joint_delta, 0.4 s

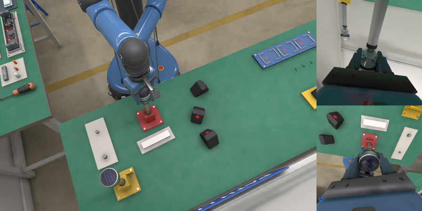R joints -21 53 55 0 -107 166, 667 4 253, 0 0 -100, 57 -82 0, 54. L joints -32 13 76 -91 -36 91, 672 5 218, 100 7 0, -7 100 0, 43. Torso joints 701. Base. Camera 1020 28 920, -41 3 -91, 17 98 -5

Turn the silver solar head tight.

R500499499500501522514 L499500500500499499490 B500500500
